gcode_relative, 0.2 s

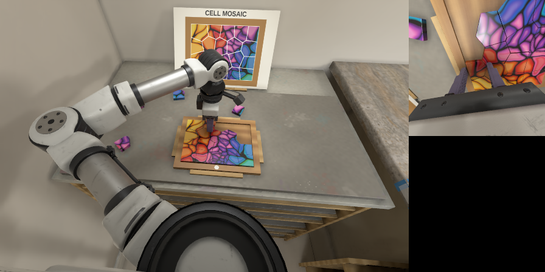R 671 25 52, 0 0 -100, -100 0 0, 45. Base. Head 5 53. Camera 244 7 544, 60 5 -80, 9 -100 0

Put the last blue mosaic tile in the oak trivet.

G91 G1 X0.9 Y1.1 Z11.0 A0.0 B0.0 C0.0 S65.6
